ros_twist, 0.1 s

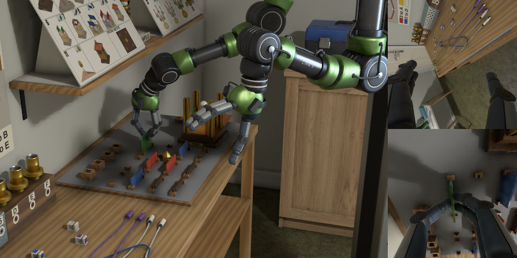R 639 -131 68, 0 0 -100, -94 34 0, 0, tips 0 -8 145, 12 9 147, -12 9 147. L 461 419 272, 65 29 -71, -65 -29 -71, 126, tips 0 75 145, 12 -74 147, -12 -74 147. Base. Camera 544 1641 790, -3 -93 -37, -100 3 0

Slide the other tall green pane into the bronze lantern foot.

right_twist: {linear: {x: -0.005, y: -0.009, z: 0.091}, angular: {x: 0.00, y: 0.00, z: 0.00}}
right_gripper: {position: 0.000}
right_thumb: {thumb_x: 0.000, thumb_y: 0.000, thumb_z: 0.000}
right_index: {index_x: 0.000, index_y: 0.000, index_z: 0.000}
right_middle: {middle_x: 0.000, middle_y: 0.000, middle_z: 0.000}
left_twist: {linear: {x: 0.000, y: 0.000, z: 0.000}, angular: {x: 0.00, y: 0.00, z: 0.00}}
left_gripper: {position: 0.126}
left_thumb: {thumb_x: 0.000, thumb_y: 0.000, thumb_z: 0.000}
left_index: {index_x: 0.000, index_y: 0.000, index_z: 0.000}
left_middle: {middle_x: 0.000, middle_y: 0.000, middle_z: 0.000}
cmd_vel: {linear: {x: 0.000, y: 0.000}, angular: {z: 0.00}}
